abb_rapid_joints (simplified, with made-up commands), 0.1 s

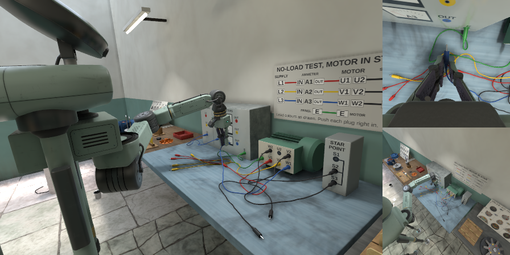R joints -63 101 78 83 -95 -95 -28, 791 201 109, 16 2 -99, 11 -99 0, 11. Torso joints 594. Base. Camera 142 -587 437, 49 84 -23, 85 -51 -8
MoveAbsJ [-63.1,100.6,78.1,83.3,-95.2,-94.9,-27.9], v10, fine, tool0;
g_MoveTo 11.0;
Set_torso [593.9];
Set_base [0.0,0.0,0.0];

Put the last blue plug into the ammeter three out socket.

MoveAbsJ [-60.0,99.7,79.1,77.5,-93.7,-93.9,-20.9], v300, fine, tool0;
g_MoveTo 0.2;
